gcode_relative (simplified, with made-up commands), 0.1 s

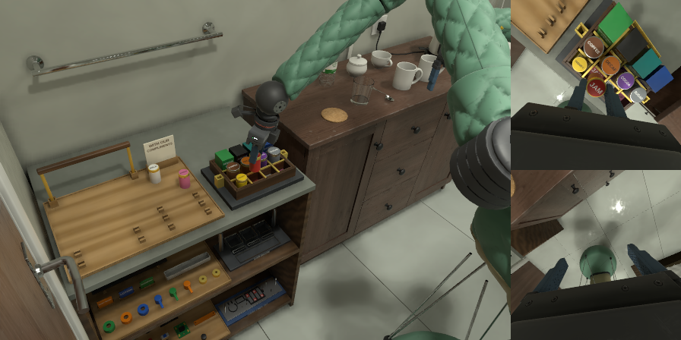R 631 -117 1017, 0 0 -100, 0 -100 0, 110. L 584 523 880, 12 14 -98, 76 -65 -1, 33. Base. Camera -303 789 1609, 73 -22 -65, -26 -96 3

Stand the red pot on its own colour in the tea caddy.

T1 G91 G1 X0.1 Y0.4 Z0.0
T2 G91 G1 X0.4 Y0.0 Z-5.1 A0.0 B0.0 C0.0 S27.1
